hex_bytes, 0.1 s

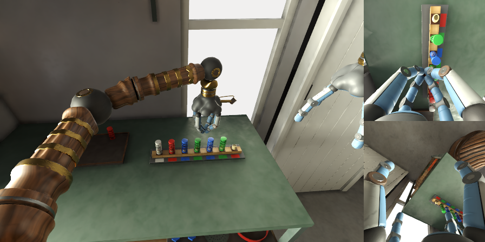R 496 343 456, 0 100 0, -99 0 10, 195, tips 0 -110 179, 109 0 179, 0 109 179, -109 0 179. L 103 519 620, -1 100 0, 76 0 -66, 7, tips 0 13 179, 12 0 179, 0 -13 179, -14 0 178. Base. Camera 654, 0 61 79, 100 0 0

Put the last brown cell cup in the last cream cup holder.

8008008008008008000008008008008008008008008008008008008008998FD7DC800800800FFF800800800800800800800800800800800800800800800
